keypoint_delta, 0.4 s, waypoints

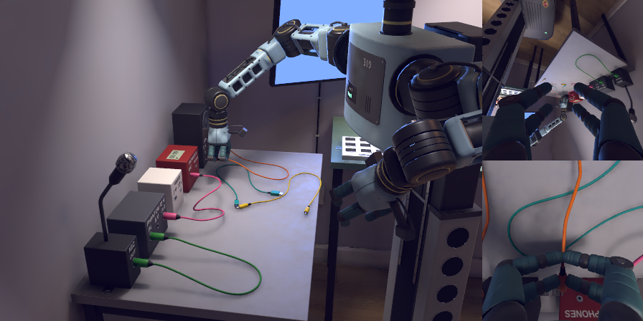R -79 666 1467, 2 100 0, -17 0 -99, 0, tips 19 -5 108, 19 7 108, -19 11 107, -19 -11 107. L 188 422 735, -22 74 63, -94 0 -33, 31, tips 19 24 131, 19 -23 131, -19 -23 131, -19 24 131. Base. Camera 717, -1 41 91, 100 2 0

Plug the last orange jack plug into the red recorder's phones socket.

R488513473500501499500500499t500506495i500490492m500491494r500509494 L501500500505499502496499499t500500500i500499500m500499500r500501500 B500500500
